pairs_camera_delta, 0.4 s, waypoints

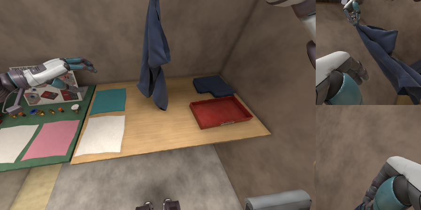R -14 -415 357, -33 27 90, -58 -81 3, 0, tips 21 45 153, 26 62 154, 9 55 79. L -323 -112 480, 35 6 93, -62 76 19, 93, tips 22 -1 154, 30 -115 155, 6 -114 155. Base. Camera 695, 0 -64 -77

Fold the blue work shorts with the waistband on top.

R: position x=+0 y=+0 z=-1 thumb thumb_x=+4 thumb_y=+30 thumb_z=-12 index index_x=+4 index_y=-27 index_z=-14 middle middle_x=+0 middle_y=+0 middle_z=+0 | L: position x=+21 y=-1 z=+13 rotation rx=+11.2 ry=+3.5 rz=+11.5 grip=-8 thumb thumb_x=+0 thumb_y=+1 thumb_z=+0 index index_x=+0 index_y=+1 index_z=+0 middle middle_x=+0 middle_y=+0 middle_z=+0 | base forward=+0 left=+0 turn_left=+0.0
